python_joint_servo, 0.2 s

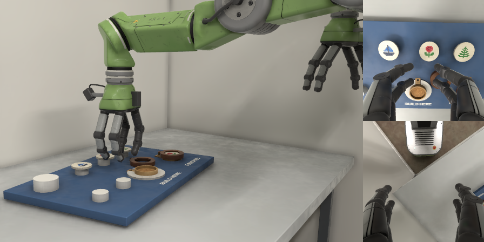R joints -30 -36 95 57 113 156 53, 389 -18 210, 0 0 -100, 0 100 0, 126, tips 18 -74 147, 18 74 147, -18 74 147, -18 -74 147. L joints 31 14 53 21 34 -107 137, 522 459 56, -1 -1 -100, 68 -73 0, 41, tips 18 29 147, 18 -28 146, -18 -28 147, -18 29 147. Torso joints 766. Base. Camera -307 670 272, 91 -39 -17, -39 -92 3
right.servo_j([-0.527, -0.627, 1.664, 0.986, 1.971, 2.724, 0.927])
right.gripper.move(0.126)
right.move_thumb(0.018, -0.074, 0.147)
right.move_index(0.018, 0.074, 0.147)
right.move_middle(-0.018, 0.074, 0.147)
right.move_ring(-0.018, -0.074, 0.147)
left.servo_j([0.535, 0.250, 0.917, 0.367, 0.600, -1.873, 2.386])
left.gripper.move(0.041)
left.move_thumb(0.018, 0.029, 0.147)
left.move_index(0.018, -0.028, 0.146)
left.move_middle(-0.018, -0.028, 0.147)
left.move_ring(-0.018, 0.029, 0.147)
torso.move(0.766)
base.move(0.000, 0.000, 0.000)

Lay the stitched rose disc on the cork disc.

right.servo_j([-0.528, -0.634, 1.668, 0.989, 1.969, 2.726, 0.926])
left.servo_j([0.537, 0.493, 0.698, 0.283, 0.553, -1.773, 2.338])
left.gripper.move(0.042)
left.move_thumb(0.019, 0.028, 0.147)
left.move_index(0.018, -0.029, 0.147)
left.move_middle(-0.018, -0.029, 0.147)
